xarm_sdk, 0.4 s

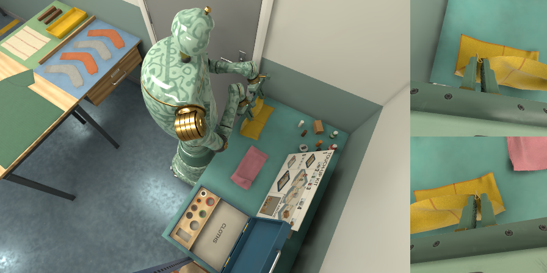R 342 7 137, 44 -30 -85, -54 -84 2, 9. L 426 151 138, 44 -30 -85, -54 -84 1, 9. Base. Camera 125 -658 1288, -4 44 -90, 100 -3 -6
right.set_servo_cartesian([341.8, 7.2, 137.0, 178.8, -31.8, -31.8])
right.set_gripper_position(72)
left.set_servo_cartesian([426.1, 151.2, 138.4, 179.2, -32.3, -32.6])
left.set_gripper_position(71)
base.move(0.0, 0.0, 0.0)

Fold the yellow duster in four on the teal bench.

right.set_servo_cartesian([343.6, 6.0, 129.9, 178.8, -31.8, -31.9])
right.set_gripper_position(36)
left.set_servo_cartesian([427.5, 150.1, 131.0, 179.1, -32.2, -32.5])
left.set_gripper_position(36)
